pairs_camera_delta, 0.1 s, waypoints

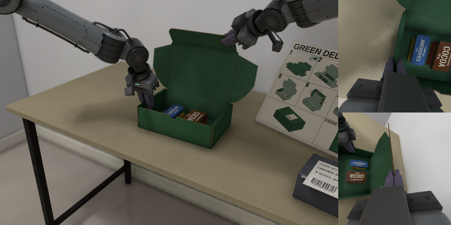R 179 -224 959, -45 10 89, 36 -89 28, 6. L -72 -30 1063, 14 71 69, 88 23 -42, 13. Base. Camera 522, 2 -89 -45

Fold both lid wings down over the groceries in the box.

R: position x=+1 y=+19 z=+12 rotation rx=+17.6 ry=+4.6 rz=-8.1 grip=-6 | L: position x=-1 y=+0 z=+0 rotation rx=-0.3 ry=-0.1 rz=+0.1 grip=-13 | base forward=+0 left=+0 turn_left=+0.0
